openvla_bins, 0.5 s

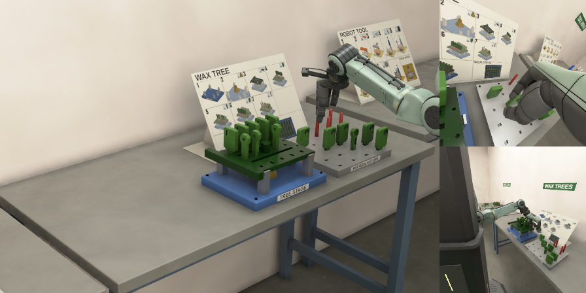R 303 -99 2124, -12 87 49, 9 -48 87, 9, tips 19 36 149, 21 76 150, 8 52 90, -13 49 79. Base. Camera 863, 2 -92 -38

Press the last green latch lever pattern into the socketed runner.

171 133 165 131 64 92 21 128 128 128 128 128 128 128 128 128 128 128 128 128 128 128
